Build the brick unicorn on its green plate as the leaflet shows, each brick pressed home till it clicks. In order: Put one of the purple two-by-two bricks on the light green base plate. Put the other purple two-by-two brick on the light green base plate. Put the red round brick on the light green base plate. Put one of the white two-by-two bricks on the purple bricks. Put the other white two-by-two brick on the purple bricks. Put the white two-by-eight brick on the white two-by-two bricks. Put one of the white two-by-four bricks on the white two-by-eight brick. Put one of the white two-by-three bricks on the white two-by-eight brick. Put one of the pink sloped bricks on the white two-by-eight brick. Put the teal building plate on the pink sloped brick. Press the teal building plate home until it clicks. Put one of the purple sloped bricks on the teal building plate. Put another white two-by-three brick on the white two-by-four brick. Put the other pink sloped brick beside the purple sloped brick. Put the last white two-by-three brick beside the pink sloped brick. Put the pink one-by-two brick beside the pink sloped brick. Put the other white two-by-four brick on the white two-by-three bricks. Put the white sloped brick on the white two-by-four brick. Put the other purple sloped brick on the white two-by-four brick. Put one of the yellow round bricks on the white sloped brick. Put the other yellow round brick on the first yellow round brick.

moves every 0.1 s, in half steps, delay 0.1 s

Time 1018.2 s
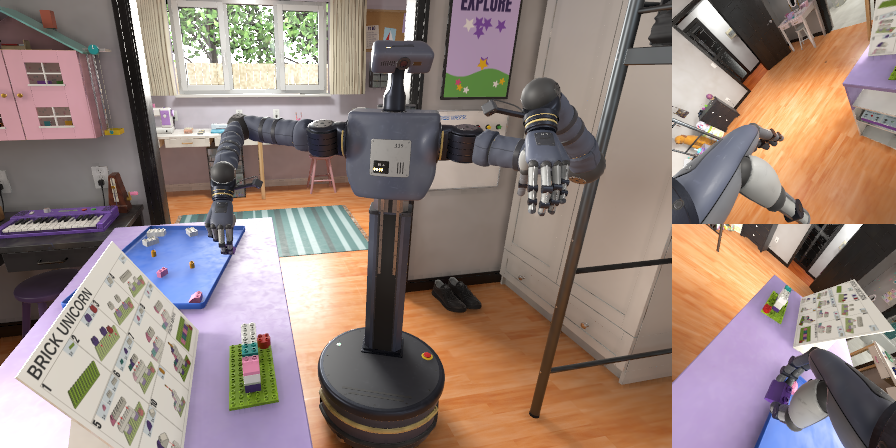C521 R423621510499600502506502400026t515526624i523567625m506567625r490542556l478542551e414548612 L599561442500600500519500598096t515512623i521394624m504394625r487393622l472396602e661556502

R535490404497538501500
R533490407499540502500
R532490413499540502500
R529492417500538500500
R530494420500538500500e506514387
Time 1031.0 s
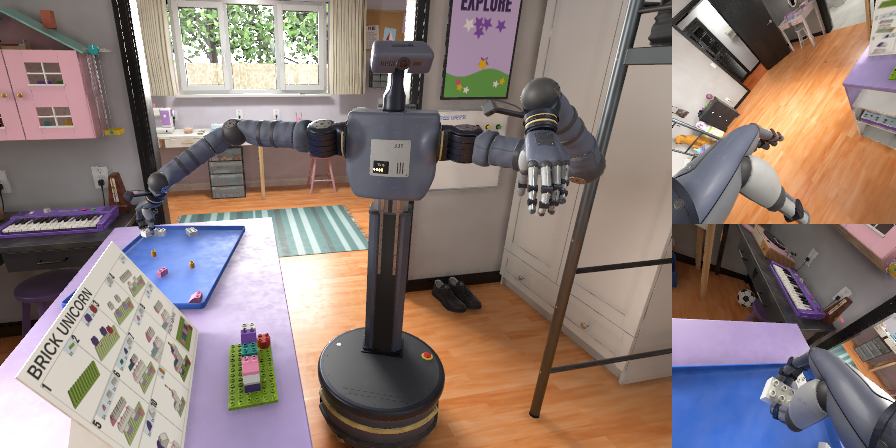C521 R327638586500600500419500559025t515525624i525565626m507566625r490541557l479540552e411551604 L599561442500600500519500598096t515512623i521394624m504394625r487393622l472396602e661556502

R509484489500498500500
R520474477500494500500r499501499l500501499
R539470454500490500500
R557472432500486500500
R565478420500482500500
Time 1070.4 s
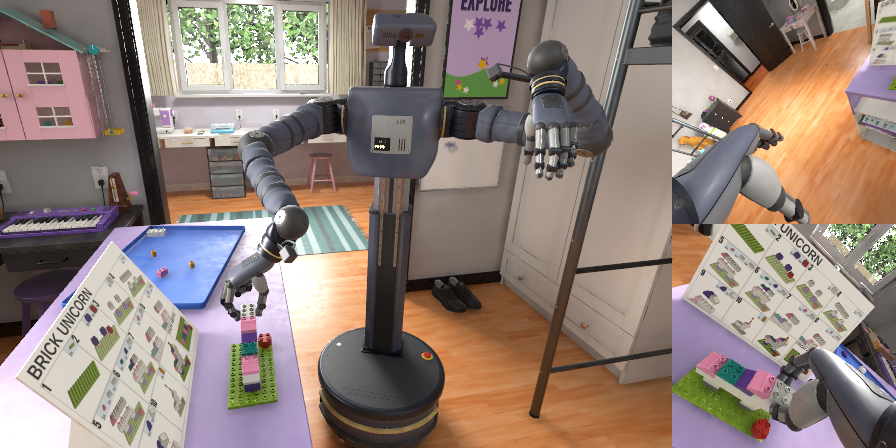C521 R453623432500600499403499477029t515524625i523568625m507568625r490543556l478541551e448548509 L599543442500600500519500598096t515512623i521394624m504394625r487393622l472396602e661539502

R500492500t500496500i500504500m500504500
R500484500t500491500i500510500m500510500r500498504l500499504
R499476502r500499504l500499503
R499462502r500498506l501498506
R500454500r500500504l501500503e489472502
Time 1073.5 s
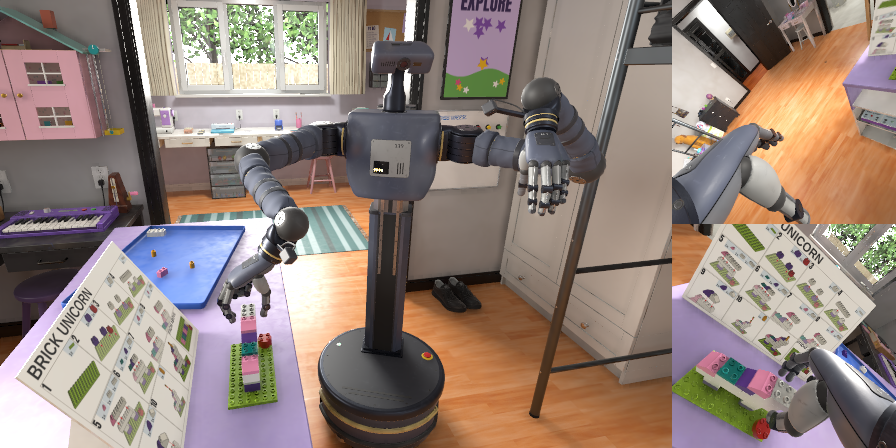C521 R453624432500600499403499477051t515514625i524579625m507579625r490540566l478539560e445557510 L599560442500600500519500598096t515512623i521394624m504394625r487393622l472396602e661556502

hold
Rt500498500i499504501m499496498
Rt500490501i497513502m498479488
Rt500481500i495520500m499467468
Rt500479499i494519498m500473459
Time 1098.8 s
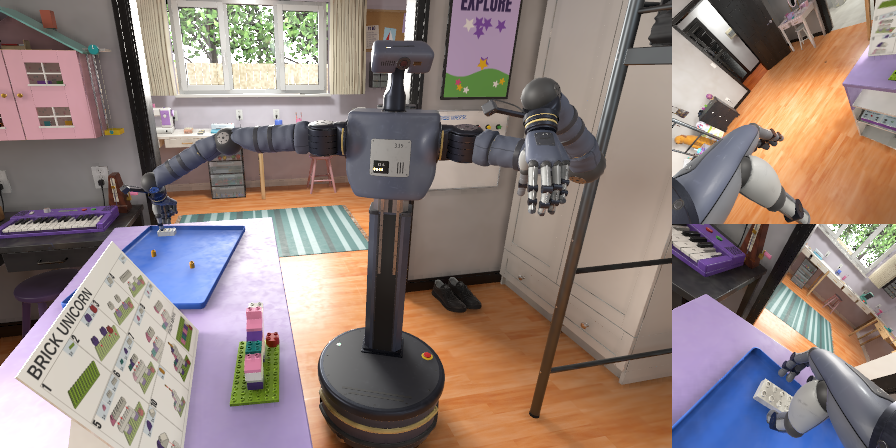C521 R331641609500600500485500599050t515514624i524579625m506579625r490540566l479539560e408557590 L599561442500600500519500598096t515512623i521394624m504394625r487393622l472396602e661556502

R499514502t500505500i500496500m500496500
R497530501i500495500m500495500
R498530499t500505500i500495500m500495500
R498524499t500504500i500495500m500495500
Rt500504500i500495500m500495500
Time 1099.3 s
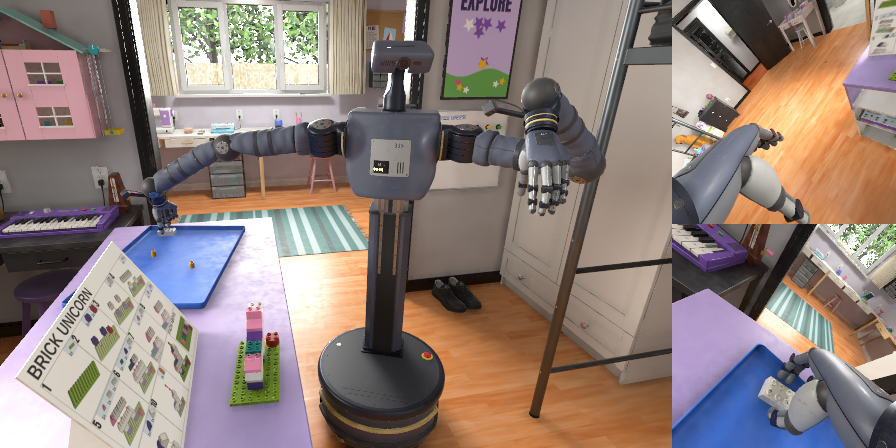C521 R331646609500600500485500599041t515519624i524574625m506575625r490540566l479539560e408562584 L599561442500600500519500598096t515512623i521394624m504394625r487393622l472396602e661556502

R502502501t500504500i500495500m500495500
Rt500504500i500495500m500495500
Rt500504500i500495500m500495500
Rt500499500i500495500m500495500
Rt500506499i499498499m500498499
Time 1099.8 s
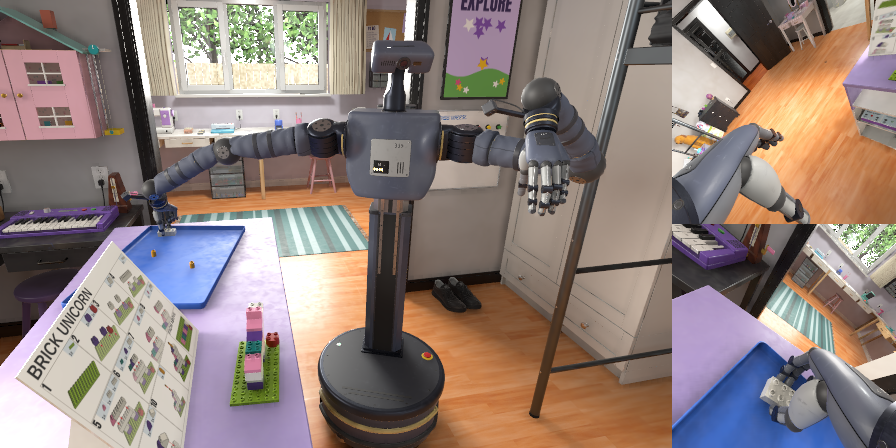C521 R331647609500600500485500599029t515523625i524567625m506567625r490540566l479539560e408564583 L599561442500600500519500598096t515512623i521394624m504394625r487393622l472396602e661556502

Rt501520495i499494498m500494497r500500497l500500498
Rt503531490i498489496m500489495l501500497
R500492500t503531489i498486495m500486494r500500497
R500480500t503530489i498484495m499484494r500500497l501501497
R500468500r500500497
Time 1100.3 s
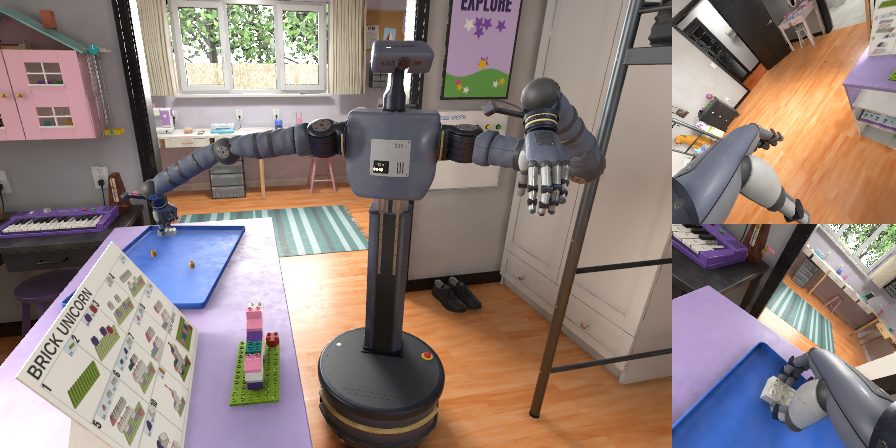C521 R331647609500600500485500599026t515526624i523567625m507567625r490540563l479539557e408563583 L599561442500600500519500598096t515512623i521394624m504394625r487393622l472396602e661556502

R502460501r500500497l500500498
R502466501r500500497l500500498
R500478500
R498490499r500501498l500501498
hold
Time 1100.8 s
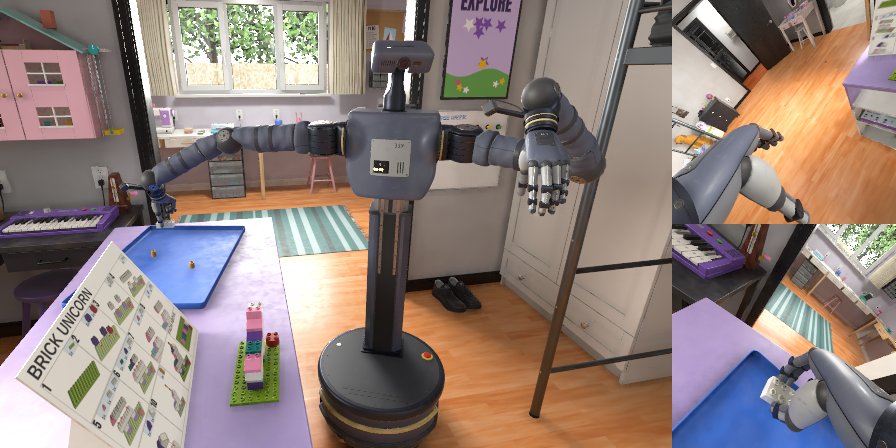C521 R331638609500600500485500599026t515526624i523567625m506566625r490540559l479540553e408557592 L599560442500600500519500598096t515512623i521394624m504394625r487393622l472396602e661556502

hold
Rr500501499l500501499
R503498499
R510488492501498498500
R516476482499494497500r499501499l500501499
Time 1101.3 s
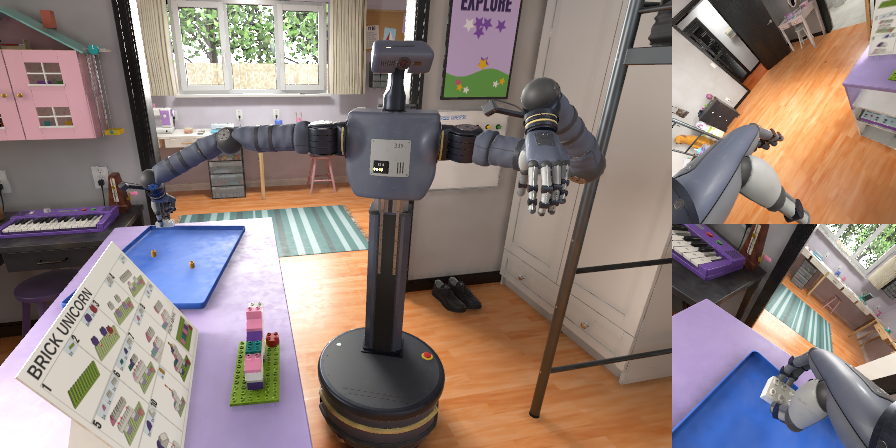C521 R331638609500600500485500599026t515526624i523567625m506566625r490541557l478541552e409556593 L599561442500600500519500598096t515512623i521394624m504394625r487393622l472396602e661556502

R529472462498486499500
R545470441499476502500
R556470424501470503500
R561474416502466501500
R563480412500466500500
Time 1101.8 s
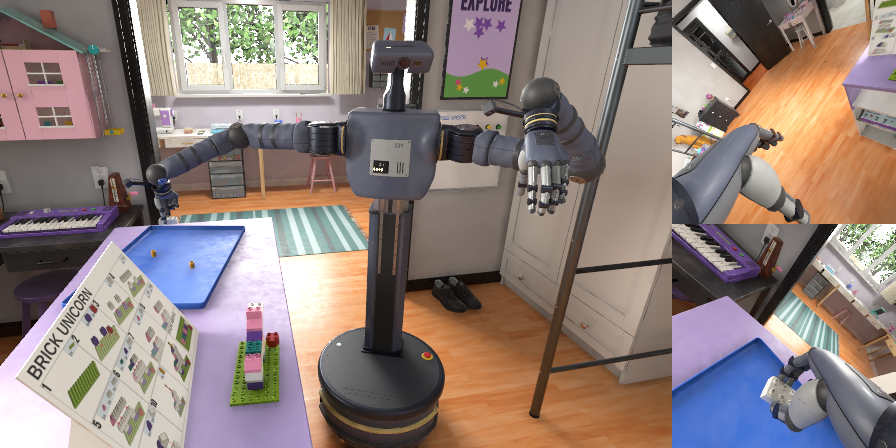C521 R339631598500600500471500596026t515526624i523567625m506566625r490542556l478542551e414555611 L599560442500600500519500598096t515512623i521394624m504394625r487393622l472396602e661556502

R565484413498466499500
R567486414498466499500
R567484414499466497500
R565484413499466497500
R564484415500466500500
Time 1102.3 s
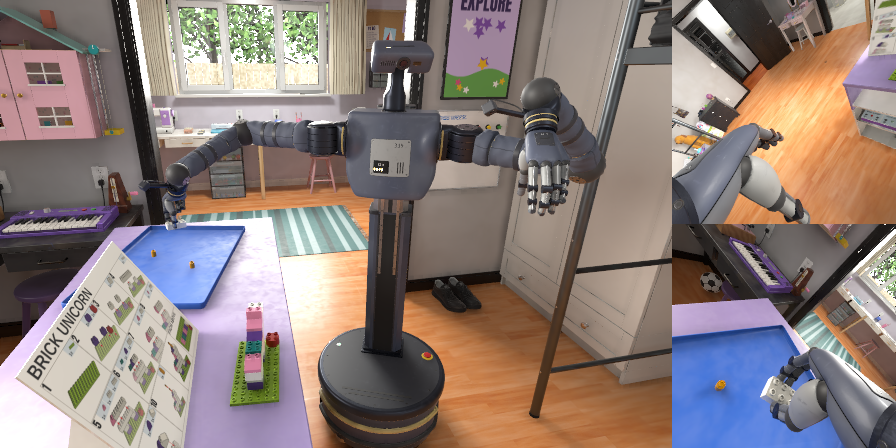C521 R358625572499600500439500580026t515526624i523567625m506566625r490542556l478542551e416553616 L599560442500600500519500598096t515512623i521394624m504394625r487393622l472396602e661556502

R564484415500468500500
R564482415501468498500
R564482415499468497500
R565484413498468499500
R565484413500470500500
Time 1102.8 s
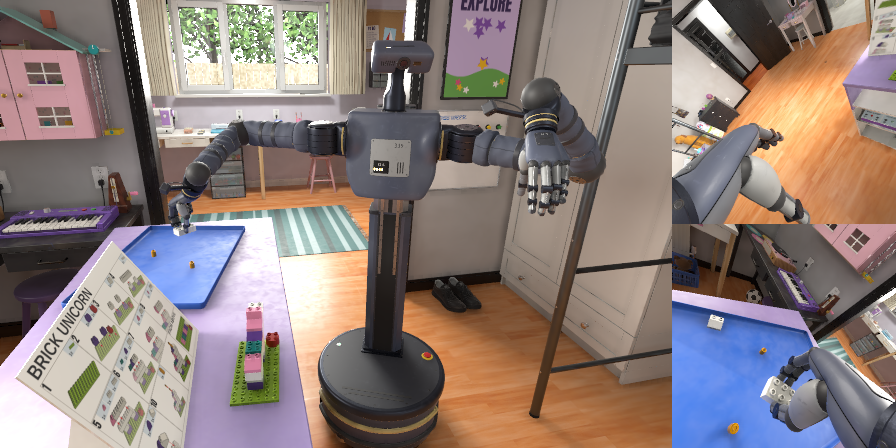C521 R376621548500600500418499557026t515526624i523567625m506566625r490542556l478542551e413553610 L599561442500600500519500598096t515512623i521394624m504394625r487393622l472396602e661556502

R564484415501472498500
R562486414501474498500
R562486414500476500500
R564486415500478500500
R564486415498480499500
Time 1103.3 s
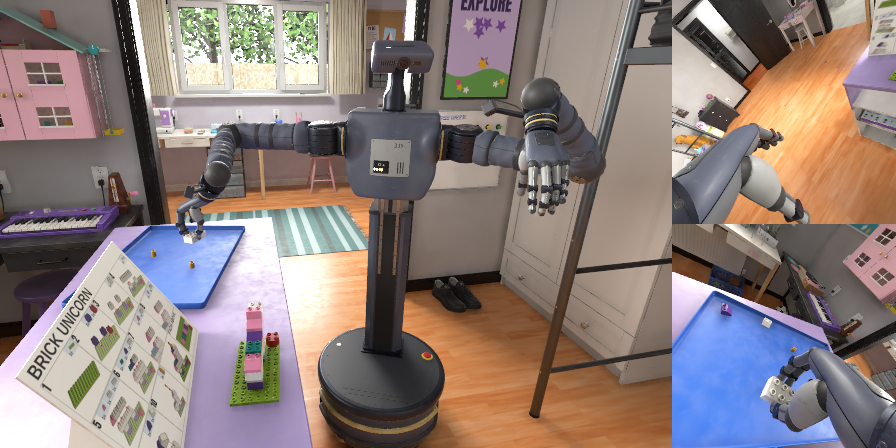C521 R393616523499600501406499533026t515526624i523567625m506566625r490542556l478542551e409553593 L599561442500600500519500598096t515512623i521394624m504394625r487393622l472396602e661556502

R565486413498482499500e496494414 Le501500498
R565486413500482500500e502490408
R562484414500484500500e509490408
R564488415500486500500e514494404
R564486415500488500500e520492406
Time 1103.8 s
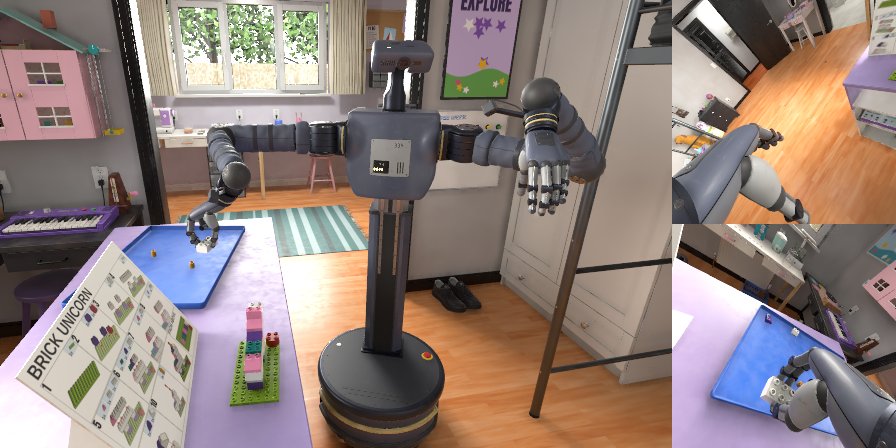C521 R411612499499600501401499516026t515526624i523567625m506566625r490542556l478542551e408552569 L599561442500600500519500598096t515512623i521394624m504394625r487393622l472396602e661556502

R564486415498488499500e527492406 L500500500
R565486413498488499500e533494407
R565488413500488500500e538494410
R564488415500490500500e543496414
R564488415498490499500e550494418
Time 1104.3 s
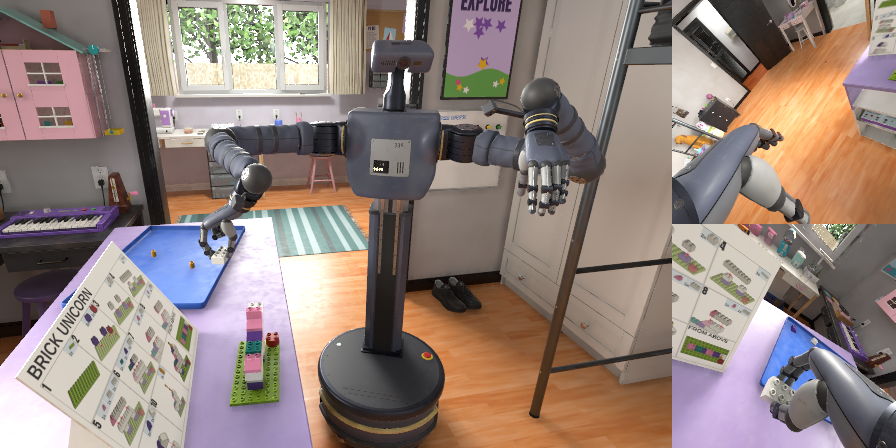C521 R429609475499600501400499504026t515526624i523567625m506566625r490542556l478542551e416550543 L599561442500600500519500598096t515512623i521394624m504394625r487393622l472396602e661556502

R564488415498488499500e555492421 Le498502499
R564486415500488500500
R564488415499488502500
R564496415499488502500
R556512424498490499500
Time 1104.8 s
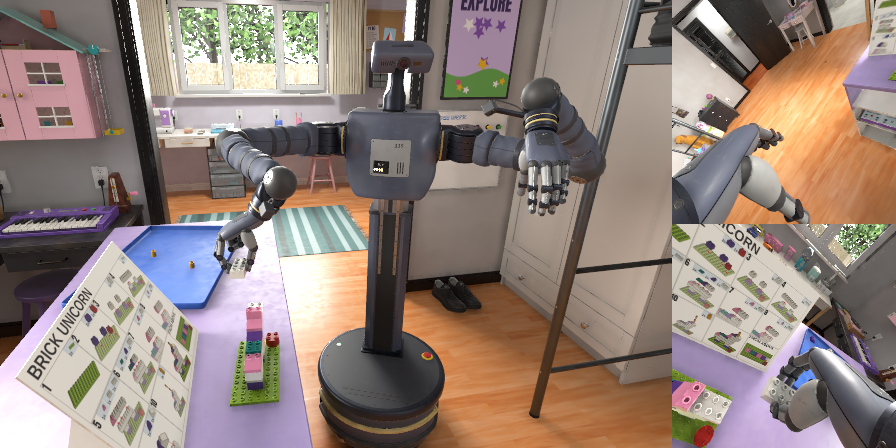C521 R447606451499600501400499494026t515526624i523566625m506566625r490542556l478542551e432549521 L599561442500600500519500598096t515512623i521394624m504394625r487393622l472396602e661556502

R545534441498492499500
R528542463
R509538487e518514487
R498526499
R498518503
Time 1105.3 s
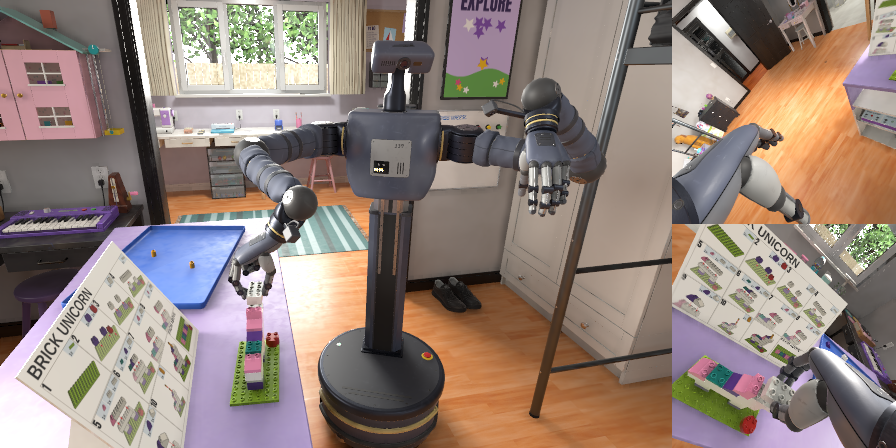C521 R457613437499600501401500488026t515526624i523566625m506566625r490542556l478542551e445553510 L599561442500600500519500598096t515512623i521394624m504394625r487393622l472396602e661556502

R499510502
R500504500
hold
hold
Rt502529490m500484493r500501500
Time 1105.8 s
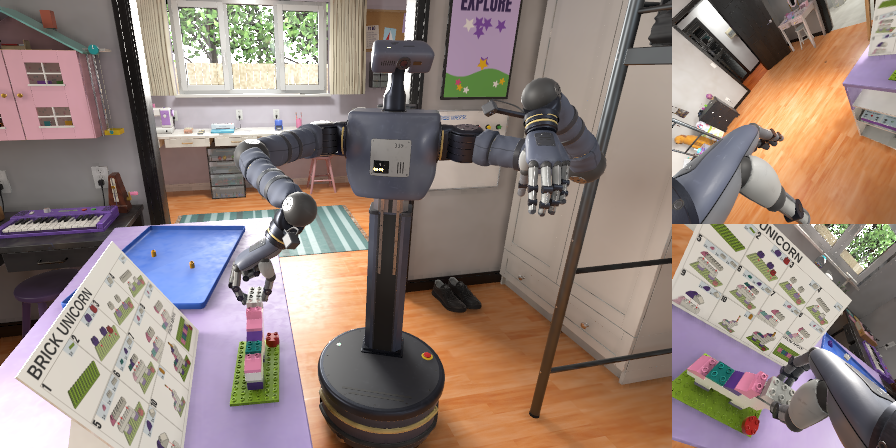C521 R457616437499600500401499488026t515526624i523566625m506566625r490542556l478542551e445554510 L599561442500600500519500598096t515512623i521394624m504394625r487393622l472396602e661556502

hold
R500500500500498500500
R499502497499498502500
R499504497497498501500
R500506496
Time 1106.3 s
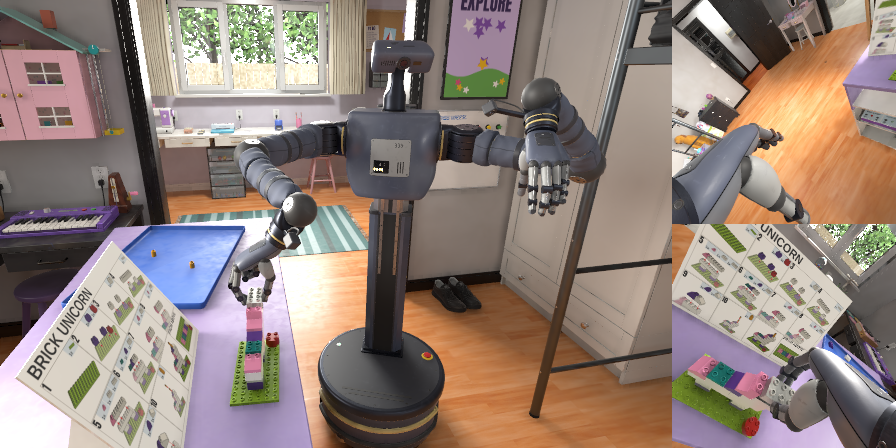C521 R457616436499600500401499487026t515526624i524566625m507566625r490543556l478542551e445554510 L599561442500600500519500598096t515512623i521394624m504394625r487393622l472396602e661556502

hold
R502502497
R500502496
R498502499
hold
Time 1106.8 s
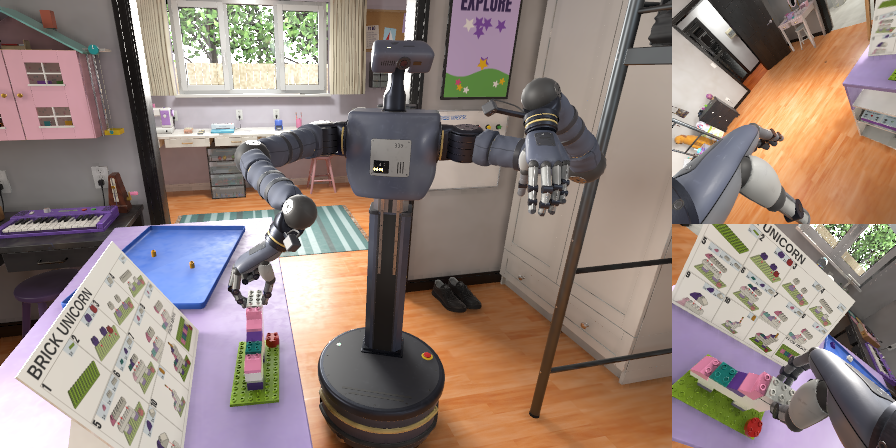C521 R457617435499600499401499486026t515526624i524566625m507566625r490543556l478542551e445555510 L599561442500600500519500598096t515512623i521394624m504394625r487393622l472396602e661556502

R499502502
R501502503
R503502502
hold
R502504501
R500506500
R498514499
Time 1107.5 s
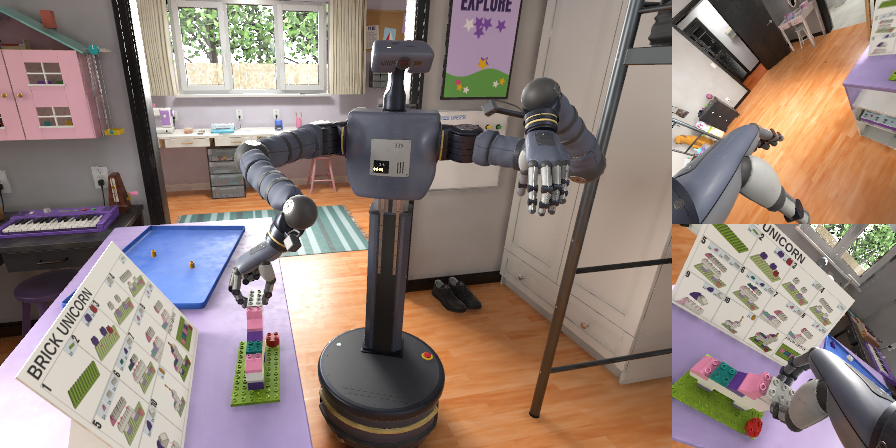C521 R457617436499600499401499487026t515526624i524566625m507566625r490543556l478542551e445555510 L599561442500600500519500598096t515512623i521394624m504394625r487393622l472396602e661556502

R498522499t503530489i499486496m498484493
R498526499
R499530497
hold
R500522500t504531489i497485496m500486495
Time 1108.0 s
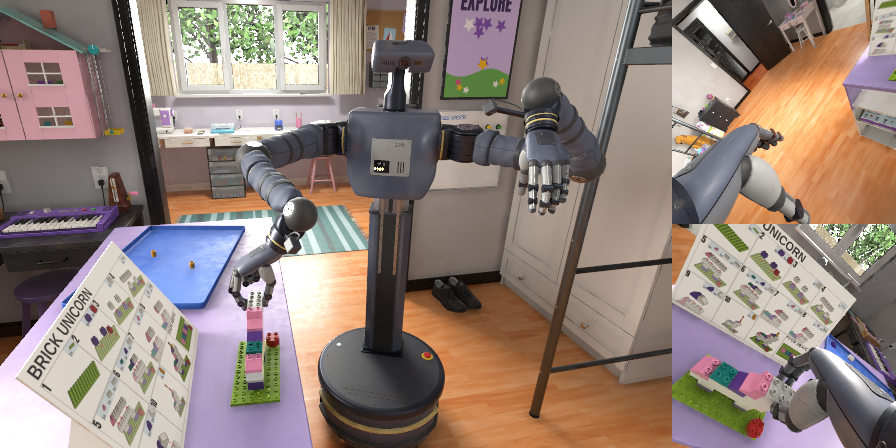C521 R457619435499600498401499487025t514525624i524566625m505566624r490543556l478542551e446556510 L600560443500600500519500598096t515512623i521394624m504394625r487393622l472396602e661556502

R500510500
R499500502
R499500502
hold
hold
